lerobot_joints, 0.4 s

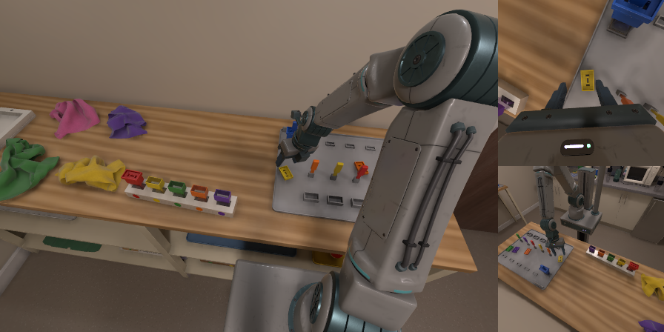R joints 13 29 23 121 4 22 -25, 515 105 948, 15 24 -96, 48 -86 -14, 56. Torso joints 569. Base. Camera -3 161 1573, 60 9 -79, 15 -99 0
{"j1.pos": 12.6, "j2.pos": 29.4, "j3.pos": 23.4, "j4.pos": 120.7, "j5.pos": 4.4, "j6.pos": 21.6, "j7.pos": -24.9, "grip.pos": 51, "t1.pos": 569.1, "forward.pos": 0.0, "left.pos": 0.0, "turn_left.pos": 0.0}

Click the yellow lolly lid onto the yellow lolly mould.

{"j1.pos": 12.6, "j2.pos": 32.7, "j3.pos": 22.5, "j4.pos": 121.0, "j5.pos": 3.6, "j6.pos": 18.2, "j7.pos": -25.6, "grip.pos": 51, "t1.pos": 569.1, "forward.pos": 0.2, "left.pos": 0.0, "turn_left.pos": 0.0}
